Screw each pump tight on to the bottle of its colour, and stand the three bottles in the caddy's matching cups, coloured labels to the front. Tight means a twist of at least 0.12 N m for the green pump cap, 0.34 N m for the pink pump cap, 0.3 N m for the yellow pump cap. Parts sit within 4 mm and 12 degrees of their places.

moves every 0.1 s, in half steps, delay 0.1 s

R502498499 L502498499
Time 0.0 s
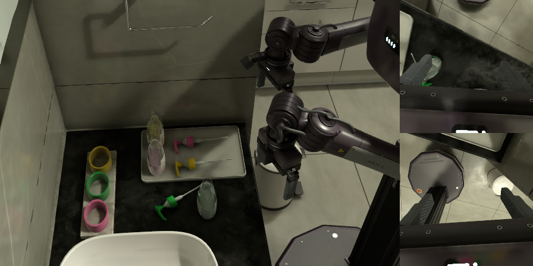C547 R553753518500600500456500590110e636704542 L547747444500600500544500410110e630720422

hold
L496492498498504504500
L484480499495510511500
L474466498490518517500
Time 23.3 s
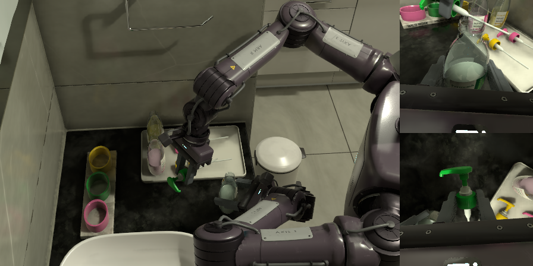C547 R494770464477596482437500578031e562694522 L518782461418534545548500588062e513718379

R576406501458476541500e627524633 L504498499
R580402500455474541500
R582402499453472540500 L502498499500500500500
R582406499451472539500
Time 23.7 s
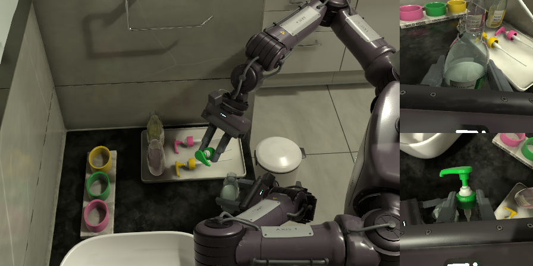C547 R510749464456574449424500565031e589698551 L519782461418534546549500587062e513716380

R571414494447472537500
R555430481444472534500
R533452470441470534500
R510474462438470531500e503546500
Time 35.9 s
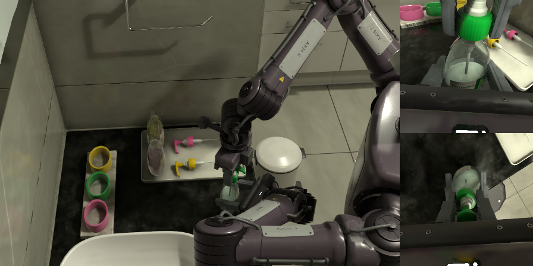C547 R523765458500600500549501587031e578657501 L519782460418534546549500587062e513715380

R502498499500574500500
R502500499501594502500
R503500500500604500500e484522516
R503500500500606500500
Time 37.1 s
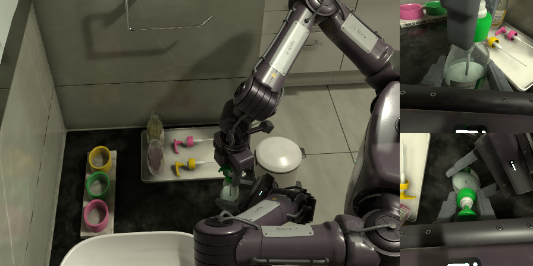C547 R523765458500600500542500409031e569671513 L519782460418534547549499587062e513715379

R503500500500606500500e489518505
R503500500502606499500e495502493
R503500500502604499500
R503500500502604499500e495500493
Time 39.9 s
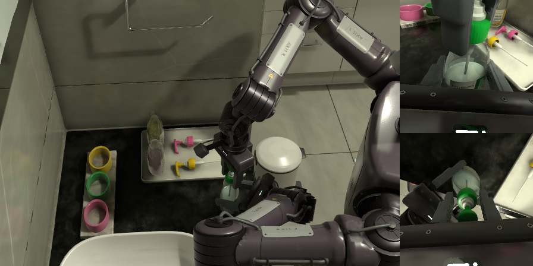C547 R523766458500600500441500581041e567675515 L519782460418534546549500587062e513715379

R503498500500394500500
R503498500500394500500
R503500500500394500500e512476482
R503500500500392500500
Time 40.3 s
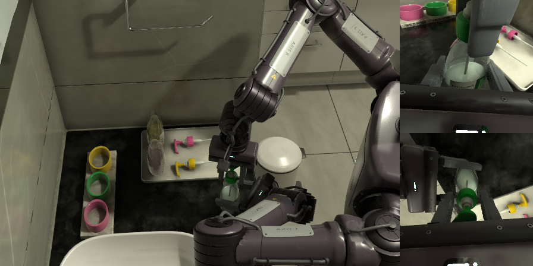C547 R523766458500600500401500514041e569670512 L519782460418534546549500587062e513715379

R503498500500392500500
R502498499500392500500e514476478
R502498499500392500500
R503498500500394500500
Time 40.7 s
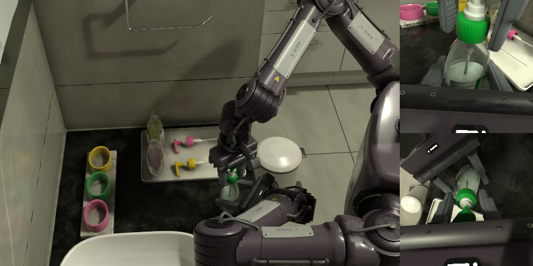C547 R523766458500600500422500437041e572665508 L519782460418534546549500587062e513715379

R503498500498394501500e514476478
R503498500498392501500
R503498500500392500500
R503500500500394500500
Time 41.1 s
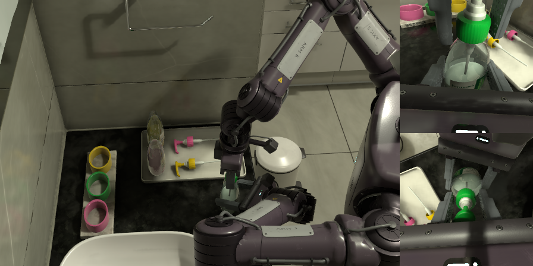C547 R523766458500600500492500400041e576659503 L519782460418534546549500587062e513715380

R502498499500394500500e515482470
R503498500500394500500e512488475
R503498500500392500500e503496491
R503500500500392500500e499500498
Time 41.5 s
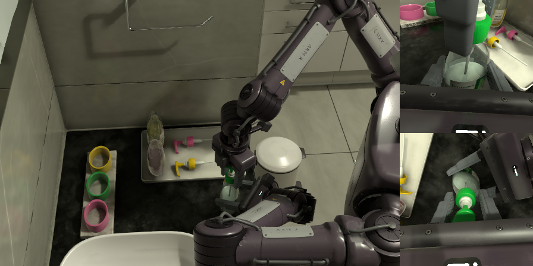C547 R523766457500600500567500426041e579655497 L519782460418534546549500587062e513715379

R501500502500400500500e498500497
R501500502500438500500
R503498500500478500500
hold
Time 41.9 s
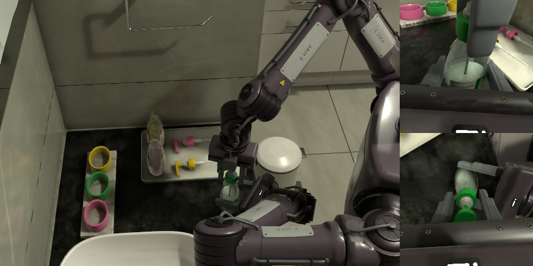C547 R523766458500600500597500475041e580655496 L519782460418534546549500587062e513715379

hold
R502498499498502501460
hold
R503500500500500500500
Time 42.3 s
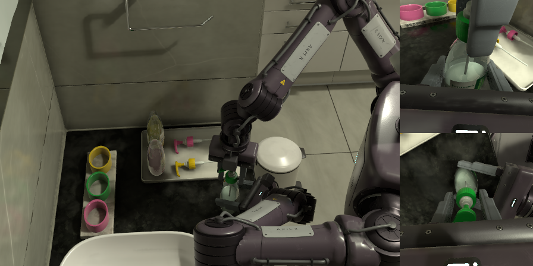C547 R523766458500600500597500475041e580655496 L519782460418534546549500587062e513715379

hold
R503498500
hold
R503498500500504500500
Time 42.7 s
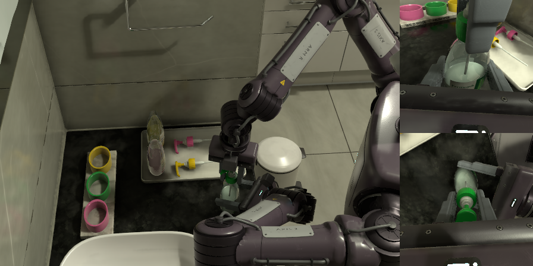C547 R523766458500600500597500475032e580655496 L519782460418534546549500587062e513715379

R503498500500522500500
R503498500500546500500
R503500500500574500500
R501500502500596500500
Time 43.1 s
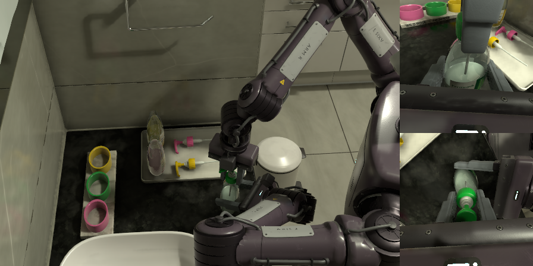C547 R523766457500600500588500452032e579656498 L519782460418534547550500587062e513715379

R501500502500604500500
R503498500501608502500
R503498500501608502500e484522519
R503500500500608500500
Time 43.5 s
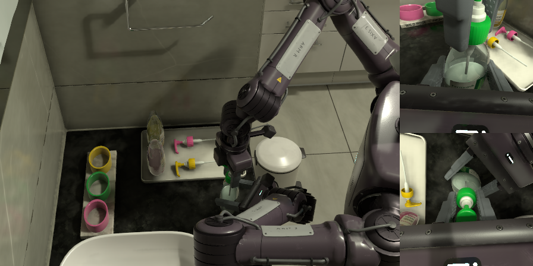C547 R523766458499600500527500404032e575661504 L519782460418534547549500587062e513715380

R503500500500606500500
R503500500502608499500
R503500500502608499500e484524511
R503500500502606499500 L502498499497500502500
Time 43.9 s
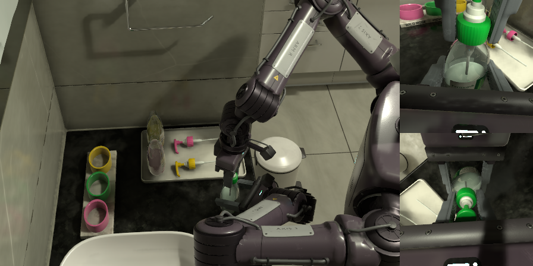C547 R523766458500600500448499414032e572667510 L519782460419534547549499587062e513715379

R503498500502606499500
R503500500502608499500e484524509
R503500500502608499500
R503500500500608497500
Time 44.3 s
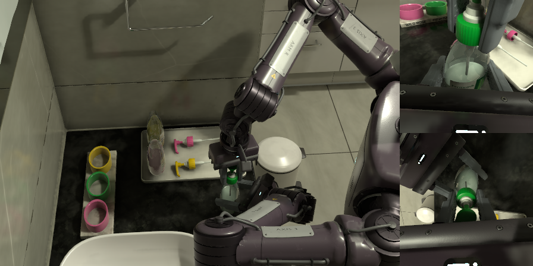C547 R523766458499600499402499478032e569672513 L519782460419535547549499587062e513715379

R504500499500608497500e486524505
R504500499502604499500e495504493
R504500499502594499500e497498492
R504498499502578499500
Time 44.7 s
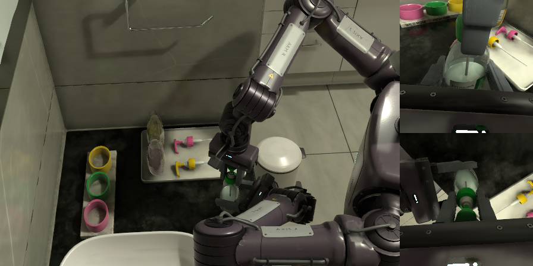C547 R523767458499600500416499554032e567676515 L519782460418534546549500587062e513715379

R503500500500562500500e498498494
R500500500499550498500
R502498499500540500500e498498494
R503498498502532499500
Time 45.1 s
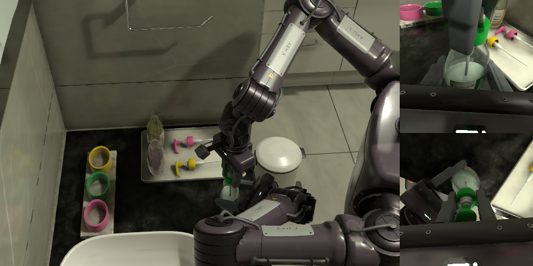C547 R523767458500600500447500585032e567675515 L519782460419535547550500587062e513714379

R503500500500524500500
R503500500500516500500
R502498499500510500500
R502498499
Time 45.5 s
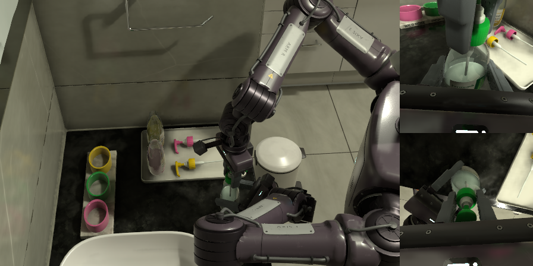C547 R523767458500600500460500592032e567676515 L519782460419534548551501586062e513713380

hold
hold
R502500499500504500519
hold
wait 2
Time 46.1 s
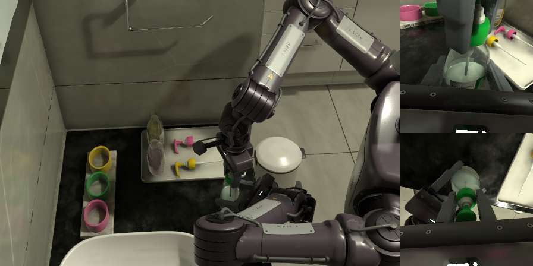C547 R523767458500600500461500592034e567676515 L519782460419534548551501586062e513713380

hold
hold
R503490500
R503478500
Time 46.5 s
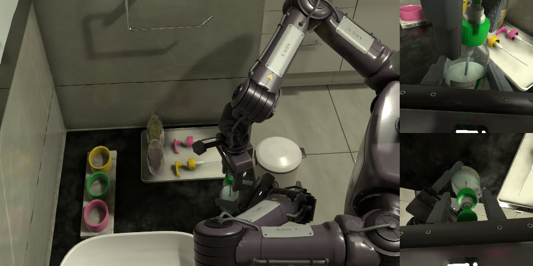C547 R523767457500600500462500593051e566676515 L519782460418534546549501587062e513715379

R501456502e519468492
R503430500e533448484 L503498500502500499500
R502418503e534450486 L496496501
R498424511e536454485 L480494502501498502500
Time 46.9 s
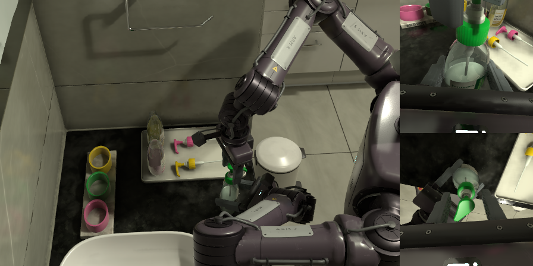C547 R523758458500600500462500593051e571669513 L519782460418535546549500587062e513715379

R489450530500504500500e530466494 L453492506500496500500
R478490552500508500500e514492510 L424488509500494500500
R470526572500512500500e498514526 L398482510500492500500
R465546586500514500500e491526533 L387480513500490500500
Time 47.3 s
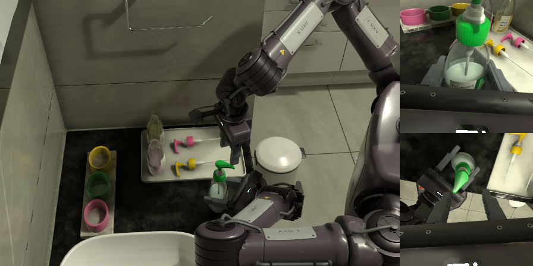C547 R520747464500600500465500594051e577663513 L509781461417534544547500588062e513712376

R462554590500514500500e487534534 L383480513500490500500
R462556590500512500500e484542533 L383480511500490500500
R464556588501512502500 L383476511500490500500
R464556588501514502500 L383478511500490500500
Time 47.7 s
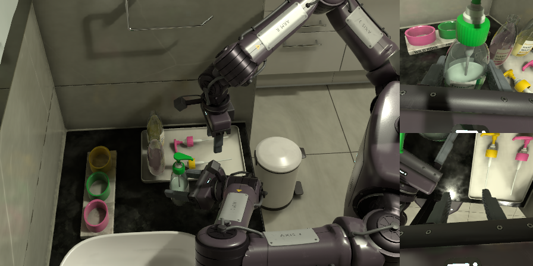C547 R511759483500600500475500597051e575669521 L482777464414534538540500592062e514709371

R463558587501514502500 L384480512498490501500
R463558587501514502500 L387480516500490500500
R465558583500514500500e474556516 L393486518500494500500
R468556576500512500500e475558513 L401492523501496502500
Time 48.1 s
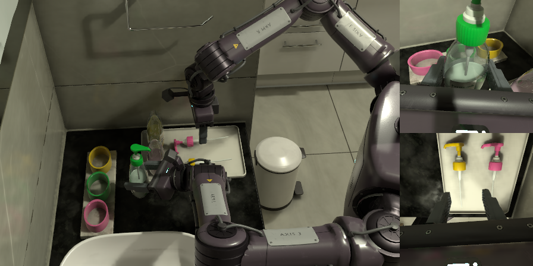C547 R503772502500600500485500599051e572678526 L456773467411535531533500595062e514709373

R475546562501510502500e477548506 L412498525
R484530540501506502500 L422504525
R494514519 L440504520
R499504506 L463500514
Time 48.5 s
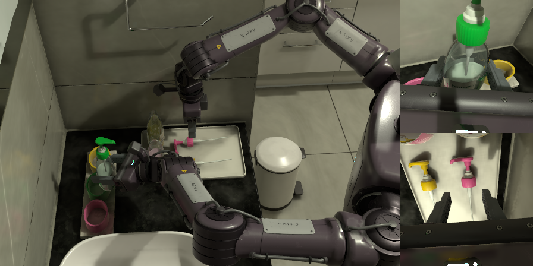C547 R497782516500600500492500600051e568688528 L435773472411534529531500595062e513710383

L483500507
L494500502
hold
hold
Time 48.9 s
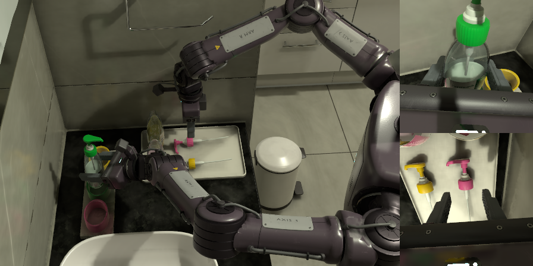C547 R496783517500600500492500600051e568688528 L429774474411534529531500595062e514712386

hold
L504496499
hold
R505498497
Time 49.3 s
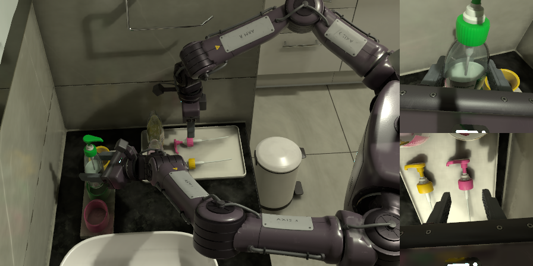C547 R496783517500600500492500600051e568688528 L429774474411534529531500595062e514712386

hold
hold
hold
R502510499500502500500 L500502497
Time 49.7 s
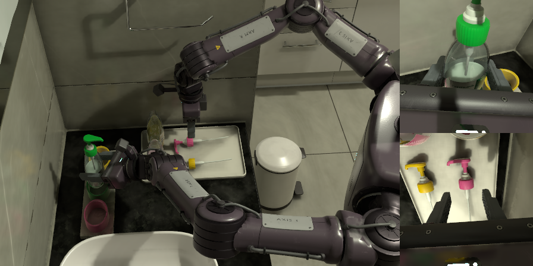C547 R496783517500600500492500600051e568688528 L429774474411534529531500595062e514712386

R502524499e490528500 L502506496
R500540500e487542502 L503516498
R500552500 L503522498498500501500
R500552500 L503528498
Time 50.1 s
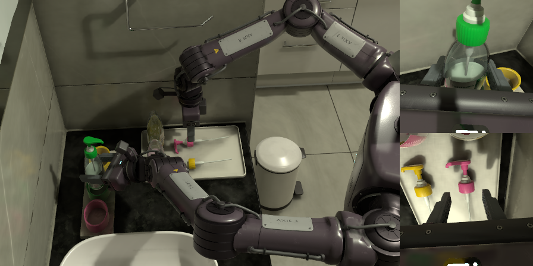C547 R496788517500600500493500600051e567693529 L429776474411534529531500595062e514713387

R502542499 L503530498
R503528498 L502526496
R502516496 L502518499
R503506498 L504514499
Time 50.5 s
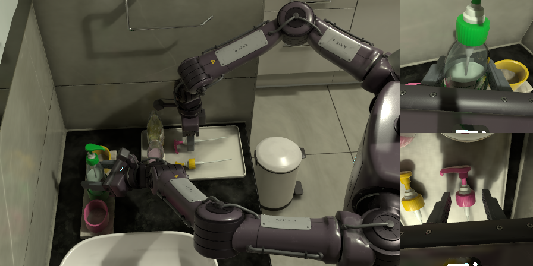C547 R496798517500600500493500600051e565699529 L429782474410534529531501595062e514716389

L503506498
L502500499
hold
hold
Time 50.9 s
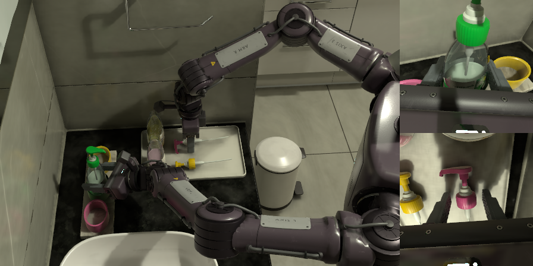C547 R496799517500600500493500600051e565699529 L429784474411534529531501595062e514717389

R502500499500502500460 L502500499499500498513
R502500499500502500460
R502498499500500500460 L503500498500500500500
hold
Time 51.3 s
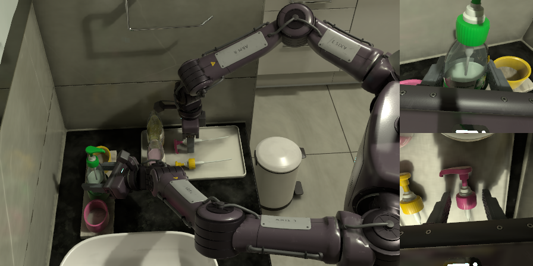C547 R496799517500600500494500600051e565700529 L429784474411535529531501595062e514718389

hold
hold
hold
R503498500501500502460
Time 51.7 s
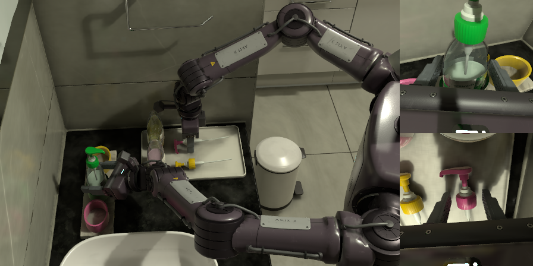C547 R496799517500600500494500600044e565699529 L429785474411535529531501595075e514718389

R503498500501500502469
hold
hold
L511496495
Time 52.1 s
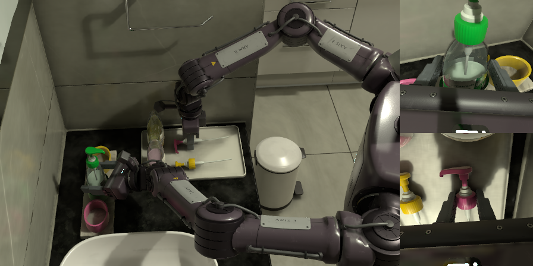C547 R496799517499600500494500600031e565699530 L429785474411535529531501595075e514718389

R503496498 L525492490
R503488498 L547488484e497480482
R503474498 L568486479e499478471
R506452498500498503500 L586488479500498500500
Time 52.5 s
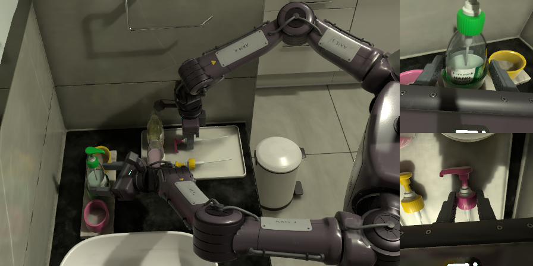C547 R496797517499600500494500600031e565699530 L436783472411535529531501595075e513715386

R512432496499496506500 L597490481500496500500
R527420493498490511500 L606496485500494500500
R538410491497484519500 L612498490500492500500
R546408490497482527500 L613500494500490500500
